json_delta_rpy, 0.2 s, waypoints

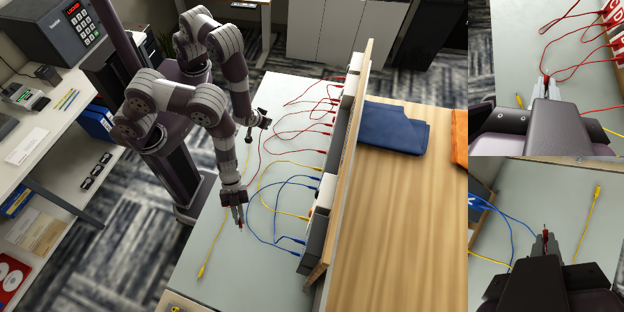R 410 -290 103, 34 -55 -76, -88 -47 -5, 11. L 375 153 132, 20 61 -77, 95 -30 1, 11. Base. Camera 611 -561 1031, -29 47 -84, 92 36 -12

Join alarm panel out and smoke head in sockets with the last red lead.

{"right": {"position": {"x": 13.4, "y": 52.6, "z": 12.9}, "rotation": {"roll": 0.5, "pitch": -0.9, "yaw": 8.7}, "grip": 0.00}, "left": {"position": {"x": 14.4, "y": 7.2, "z": 22.4}, "rotation": {"roll": 0.0, "pitch": 0.1, "yaw": -8.9}, "grip": 0.00}}
